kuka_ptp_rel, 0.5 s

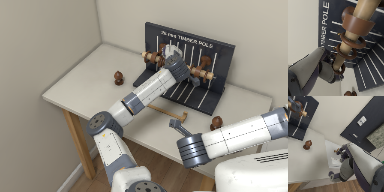R joints 124 -16 -97 109 90 -115 149, 368 81 183, 29 -18 -94, 79 -51 34, 43, tips 15 7 119, 15 86 120, 6 44 74, -10 40 66, -21 39 59. L joints 63 46 -48 94 13 -76 18, 712 387 179, 34 60 -72, -93 12 -34, 36, tips 15 -11 125, 16 -81 126, 6 -43 72, -10 -41 64, -22 -40 58. Torso joints 636. Base. Camera -138 130 866, 65 28 -71, 38 -93 -2

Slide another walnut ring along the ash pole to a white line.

R: PTP_REL {A1 -0.04, A2 -0.11, A3 -0.06, A4 -0.08, A5 -0.02, A6 0.01, A7 0.02}
L: PTP_REL {A1 1.18, A2 -3.60, A3 -2.46, A4 2.81, A5 -2.15, A6 -5.23, A7 2.57}
L: GRIP(33.0)
